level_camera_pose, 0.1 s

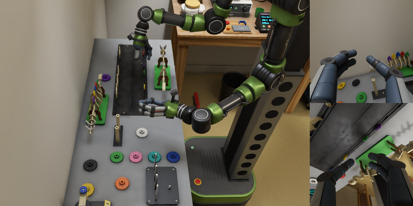R -10 941 1225, 19 98 -2, 57 -9 82, 32, tips 0 -25 145, 12 23 146, -12 24 147. L -10 818 779, -99 -12 1, -3 34 94, 22, tips 0 20 145, 12 -19 147, -12 -19 147. Base. Camera 1945, 4 72 70, 100 -5 0
R497735556519598498557491582032t500500500i500500500m500500500 L498704445401488501497534594022t500500500i500500500m500500500 B500500500

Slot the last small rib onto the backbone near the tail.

R482739560517598491581491558031
